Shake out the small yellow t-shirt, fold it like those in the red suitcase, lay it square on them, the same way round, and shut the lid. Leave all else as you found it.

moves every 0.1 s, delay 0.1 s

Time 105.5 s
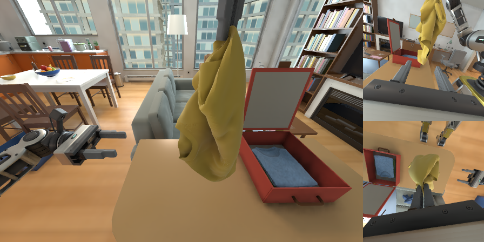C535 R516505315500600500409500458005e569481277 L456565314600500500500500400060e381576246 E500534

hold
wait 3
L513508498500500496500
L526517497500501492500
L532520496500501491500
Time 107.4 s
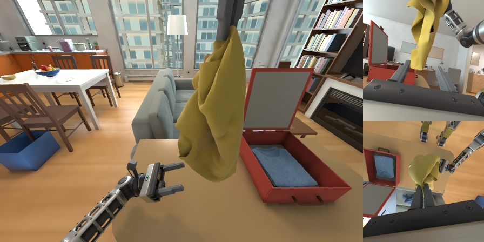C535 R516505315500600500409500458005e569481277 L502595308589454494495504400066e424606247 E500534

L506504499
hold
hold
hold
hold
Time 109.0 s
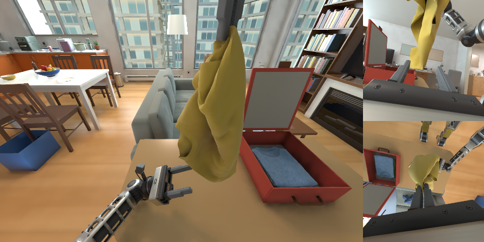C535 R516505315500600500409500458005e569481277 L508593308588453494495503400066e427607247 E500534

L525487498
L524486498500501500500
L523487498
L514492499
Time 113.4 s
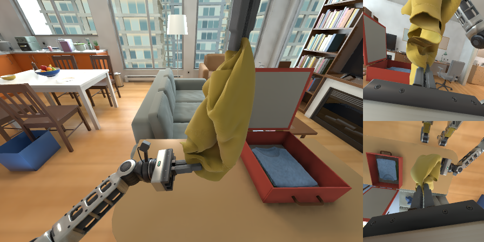C535 R523509315500600500407500463005e577483275 L510577308598482496496501400003e408597256 E500534

R513508499500503500500 L481482502500499515500
R513508500500503500500 L480483502500499516500
R513508499500503499500 L480483501500499516500
R513508498500503499500 L481483501500499515500
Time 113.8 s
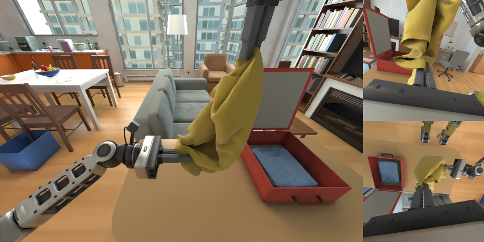C535 R529513315500600500405500468005e583485274 L501569308600506498498500400003e394582262 E500534

R513508499500503500500 L481482502499499515500
R513508500500503500500 L480482502499499516500
R513508499499504500500 L481482501500499516500
R509512498499504500500 L486477501500499515500
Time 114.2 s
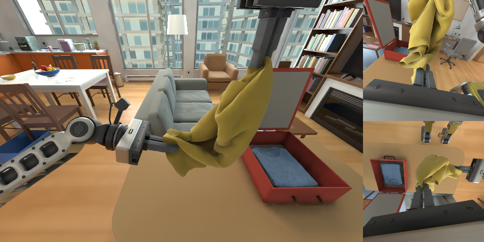C535 R535516314500600500404500473005e589487273 L492561309596530499500500400003e386568267 E500534

R506516499500504500500e510504496 L491472502500500515500
R505518499500504500500e509504496 L494470502500500516500
R504518498500504500500e509505497 L494469502500500516500
R504519498500504500500 L494469501500500516500
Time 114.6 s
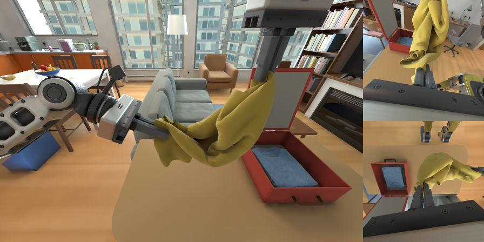C535 R538523313500600500402500479005e593489272 L488549310586551500500500400003e388554278 E500534

R504518499500504500500 L494469501500500516500
R505518499500505500500 L494469502500500516500
R505518498500505500500 L493468502500500515500
R504518498500504500500 L493468501500500515500
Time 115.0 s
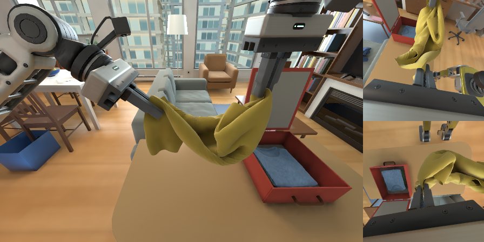C535 R540531313500600500401500485005e596493271 L486535310571570500500500400003e395538287 E500534

R504518499500504500500 L493468501500500516500
R504518499500505500500 L493469502500500516500e517453506
R505518498500505500500 L493468502500500516500e515447499
R504518498500504500500 L492467501500500516500e516447494
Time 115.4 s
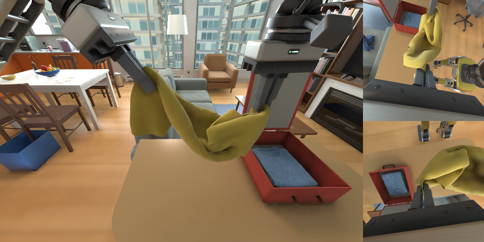C535 R542541312501600500400501493005e600496271 L482520311550587500500499400003e403518290 E500534

R505518499500504500500 L492467501500500515500e519449491
R505519499500504500500 L492468502500500515500e521452488
R504517499500504500500 L492469501501500515500e523457487
R502510499500503500500 L495481500501500509500e515474491
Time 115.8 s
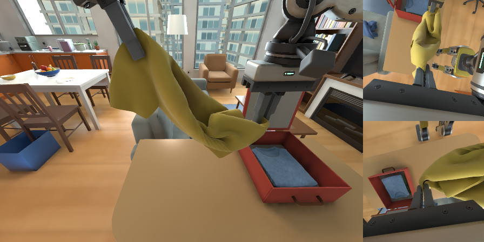C535 R543548312500600500400500498005e602499271 L479508312531595499500499400003e412497286 E500534

R501503499 L498494500500500503500
L499500501
hold
R500500500
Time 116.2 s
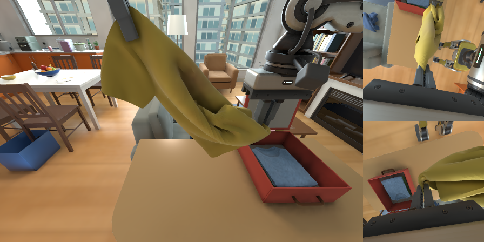C535 R544549311500600500400500500005e603499270 L478504312526597499500499400003e414495285 E500534

L500500500
hold
hold
hold
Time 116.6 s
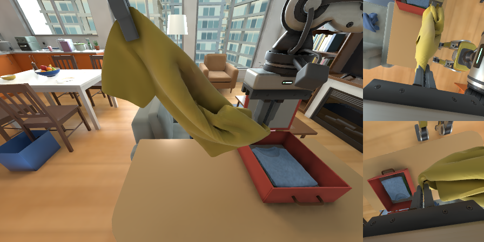C535 R544549311500600500400500500005e603499271 L478504312526597499500499400003e414495285 E500534

hold
hold
hold
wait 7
R500500500500500500540
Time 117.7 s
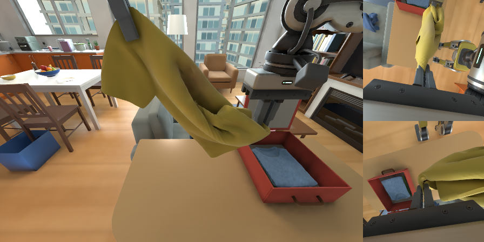C535 R544549311500600500400500500005e603499271 L478504312526597499500499400003e414495285 E500534

R500500500500500500540
R500500500500500500540
R500500500500500500520
hold
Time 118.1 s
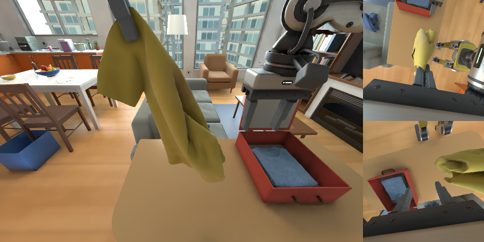C535 R544549311500600500400500500066e603499271 L478504312526597499500499400003e414495285 E500534

hold
R500500500498502502500
R500499499494506506500
R500498498491510509500
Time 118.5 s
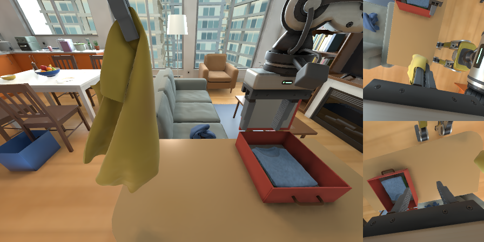C535 R544549311498600497400498502065e603500271 L478504312526597499500499400003e414495285 E500534

R500497498491511510500e506505497
R499497498491510509500
R499497498491510509500
R499497498490510509500
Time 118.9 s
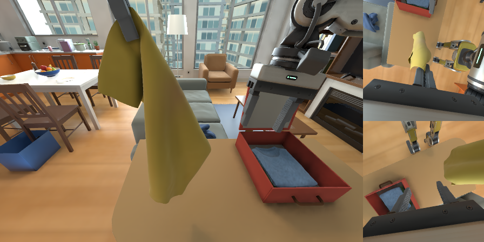C535 R543548311483597485403485519065e606503270 L478504312526597499500499400003e414495285 E500534

R499497498490510510500
R499497498491510510500
R499497498491510509500
R500496499491511509500
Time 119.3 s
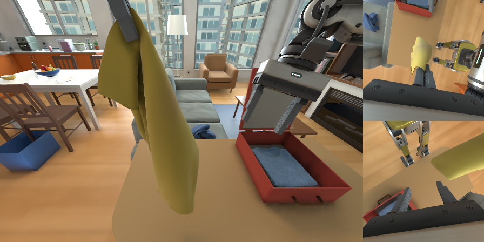C535 R543547310466591476410476536065e609507269 L478504312526597499500499400003e413495285 E500534

R500496499491511509500
R499496499491510509500
R499496499490510510500
R499496500490510510500
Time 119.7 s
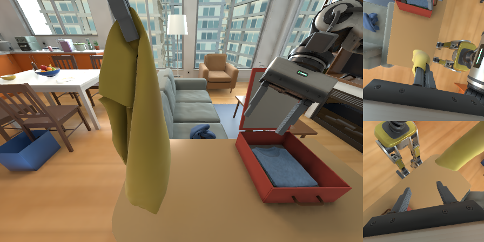C535 R543545309449581470421470554065e612511267 L478504312526597499500499400003e413495285 E500534

R500496500491510509500e506506494
R500496500491510509500e507506492
R499495500491510509500
R499495500491510510500
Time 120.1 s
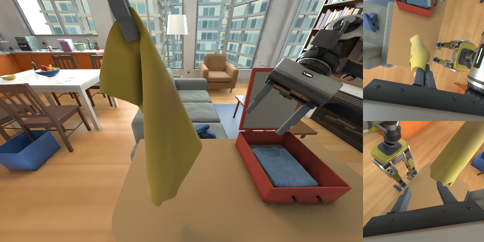C535 R543543309434568469435469569065e615515264 L478504312526597499500499400003e414495285 E500534

R500496500491510510500
R500496500490510509500
R500495501490511509500
R500495501491511509500
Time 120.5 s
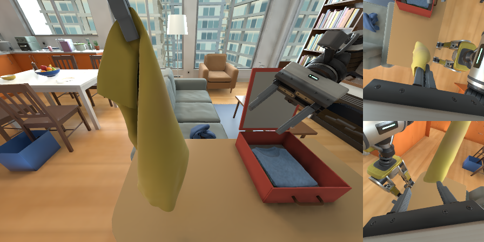C535 R542541309420553471451472583065e618519260 L478504312526597499500499400003e414495285 E500534

R500495501491510510500
R501495501491510510500
R501495502491510509500
R501495501491510509500
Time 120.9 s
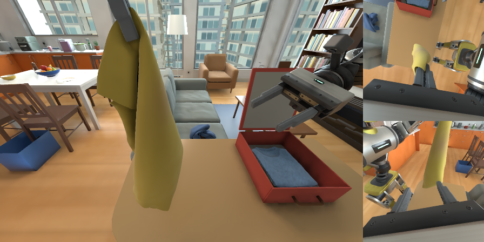C535 R543539310410537479469478593065e622524255 L478504312526597499500499400003e414495285 E500534

R500496501490510509500
R501496502490510510500
R501495502491510510500
R502495502491511509500
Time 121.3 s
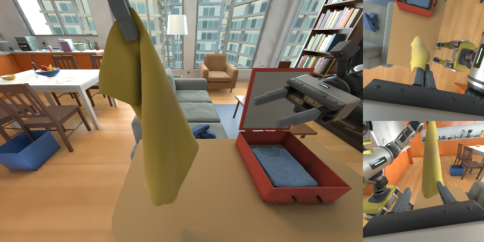C535 R543537311403521489486489598065e624528249 L478504312526597499500499400003e414495285 E500534

R502495502491511509500
R501497502493508507500
hold
R500500501499500501500
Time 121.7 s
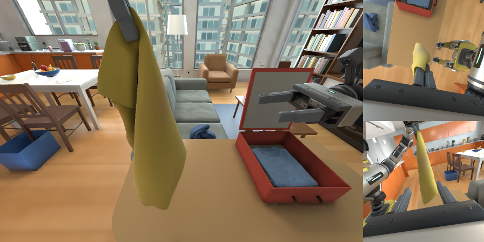C535 R543535312400509500500499600065e625531245 L478504312526597499500499400003e413495285 E500534

hold
hold
hold
hold
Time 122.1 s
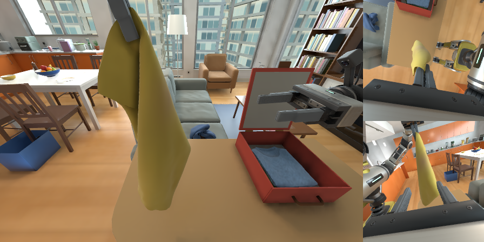C535 R543535312400509500500500600065e625531245 L478504312526597499500499400003e414495285 E500534

hold
hold
hold
hold
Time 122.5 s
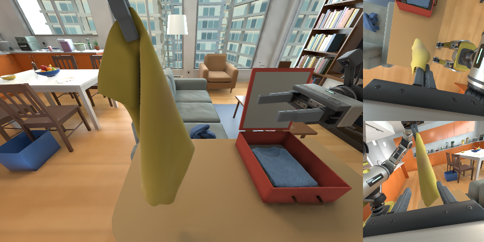C535 R543535312400509500500500600065e625531245 L478504312526597499500499400003e414495285 E500534

hold
hold
hold
hold
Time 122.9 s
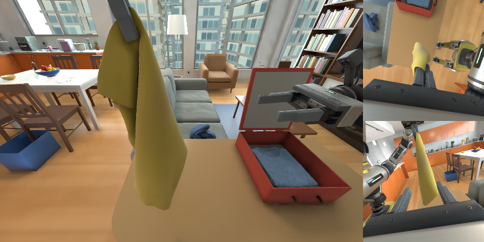C535 R543535312400509500500500600065e625531245 L478504312526597499500499400003e414495285 E500534

hold
hold
hold
hold
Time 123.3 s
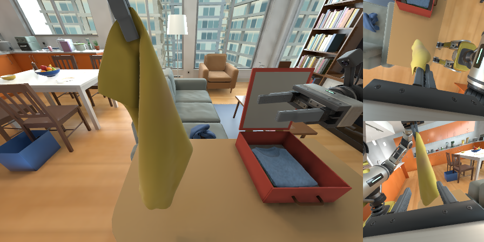C535 R543535312400509500500500600065e625531245 L478504312526597499500499400003e414495285 E500534

hold
hold
hold
hold
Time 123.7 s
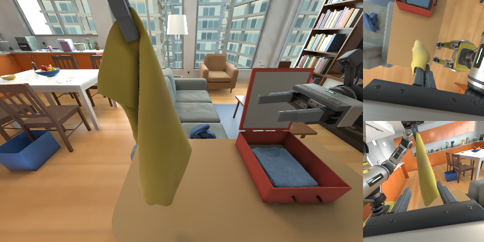C535 R543535312400509500500500600065e625531245 L478504312526597499500499400003e414495285 E500534

hold
hold
hold
hold
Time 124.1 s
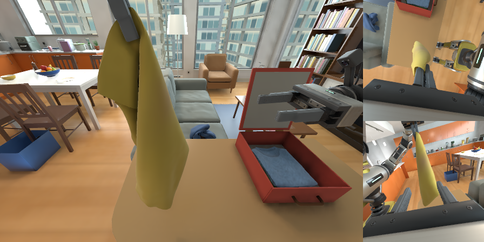C535 R543535312400509500500500600065e625531245 L478504312526597499500499400003e414495285 E500534

hold
hold
hold
hold
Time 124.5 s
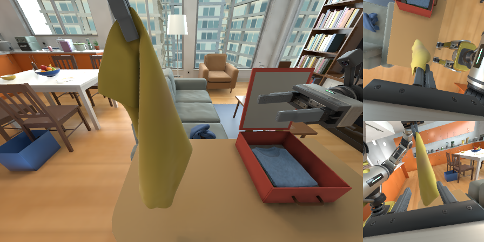C535 R543535312400509500500500600065e625531245 L478504312526597499500499400003e414495285 E500534

hold
hold
hold
hold
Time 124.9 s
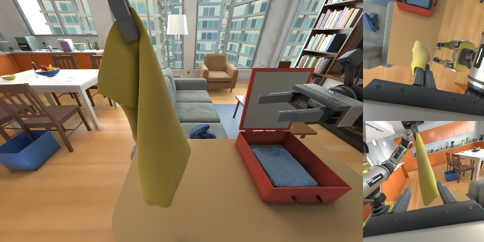C535 R543535312400509500500500600065e625531245 L478504312526597499500499400003e414495285 E500534

hold
hold
hold
hold
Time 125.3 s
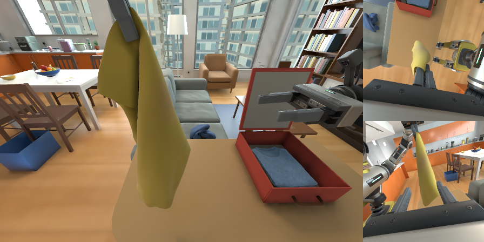C535 R543535312400509500500500600065e625531245 L478504312526597499500499400003e414495285 E500534

hold
hold
hold
hold
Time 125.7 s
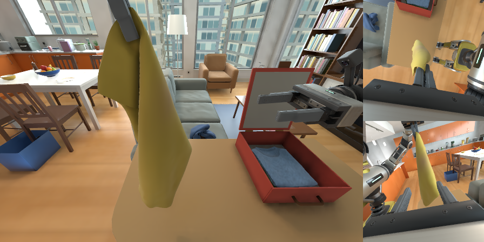C535 R543535312400509500500500600065e625531245 L478504312526597499500499400003e414495285 E500534

hold
hold
hold
hold
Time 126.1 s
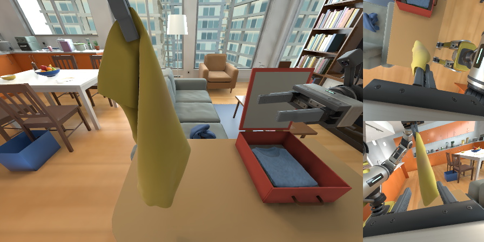C535 R543535312400509500500500600065e625531245 L478504312526597499500499400003e414495285 E500534

L501500500502507500500e499497497
L501500501504515500500e499495496
L501499501505518500500e499494495
L501499500505518500500e499494495
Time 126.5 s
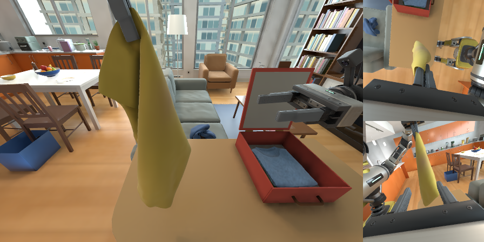C535 R543535312400509500500500600065e625531245 L478504312526597499486503401003e413494283 E500534

L501500500505518500500e499495495
L501500500505518500500e499496495
L501500501504517500500
L501500501504517500500
